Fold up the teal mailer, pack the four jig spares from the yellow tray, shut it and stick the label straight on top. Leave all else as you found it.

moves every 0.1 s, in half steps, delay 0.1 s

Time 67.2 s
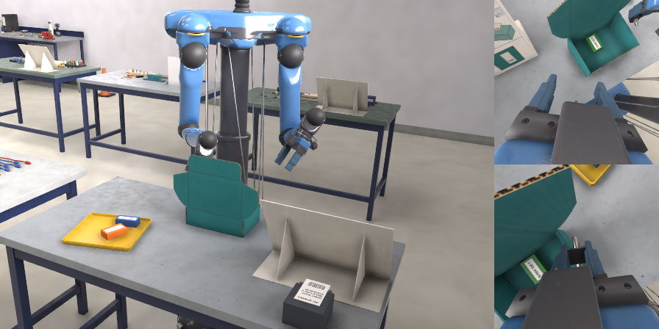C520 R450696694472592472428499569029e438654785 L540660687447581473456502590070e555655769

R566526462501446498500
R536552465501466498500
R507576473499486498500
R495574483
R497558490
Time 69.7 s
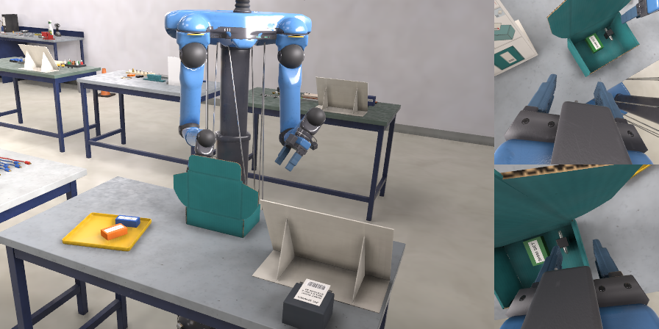C520 R450695694482594471416501555064e438654785 L540660687447580473456502590070e555655769

R381500552509546495500
R385500535507538496500
R391500496505524497500
R396500457506510498500
R397500430504502499500
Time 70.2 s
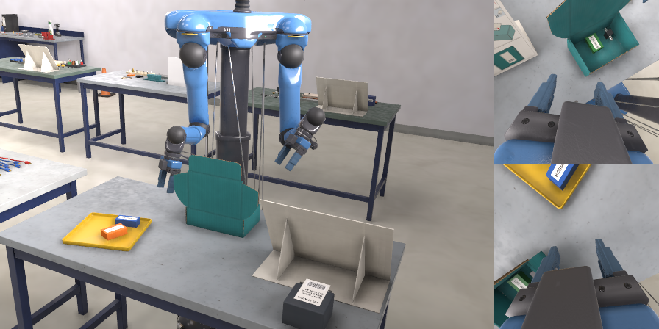C520 R419695701481597484438501579065e450653789 L540660687447580473456502590070e555655769

R401504415502496499500
R410510410502494499500
R420514408502494499500
R429516403502494499500
R434520400502494499500
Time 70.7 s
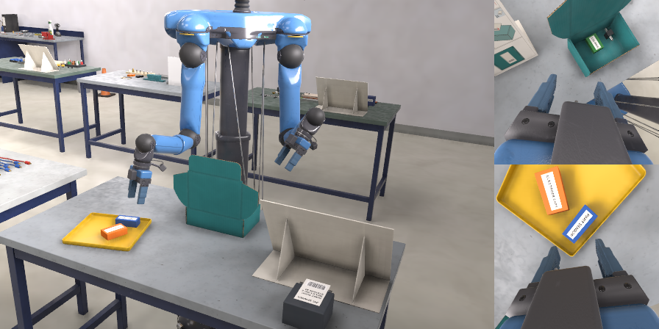C520 R395698676483597485435500576065e441656758 L539660687447580473456502590070e555655769

R436522399502494499500
R439522404500494500500
R464512441
R489502480
hold
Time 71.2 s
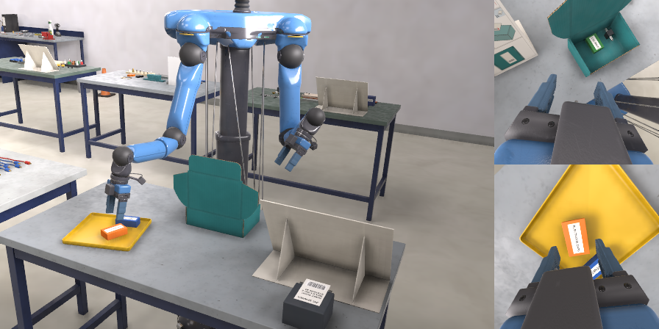C520 R381704655485598486432500573065e428649734 L539660686447581473456502590070e555655769

hold
R501498502500500500500
hold
R499518498
R502544499
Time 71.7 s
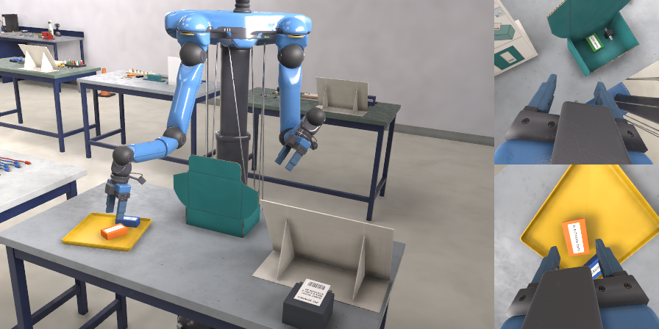C520 R381704655484598486432500573065e428649734 L540660687447580473456502590070e555655769

R505560503
R507562504
R505550503
R502534501
R500520500500500500470
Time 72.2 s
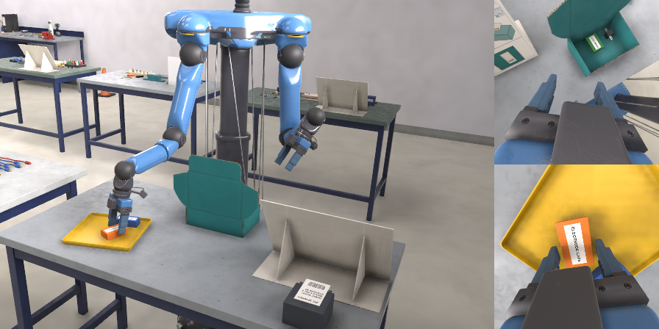C520 R382718655484598486432500573065e428649734 L540660687447580473456502590070e555655769

R500510500
R500504500
hold
hold
hold
